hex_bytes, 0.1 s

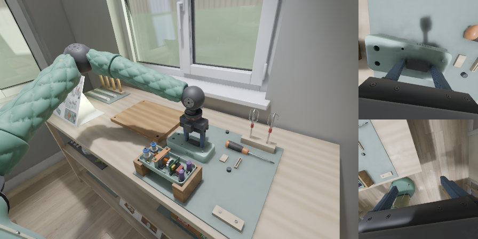R 308 236 126, 0 100 0, 74 0 -67, 110. L 31 491 581, 1 100 0, 80 0 -60, 67. Base. Camera 553, -4 54 84, 100 7 0

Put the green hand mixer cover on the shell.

8008008008008008000008067FB804800800800C06800800800
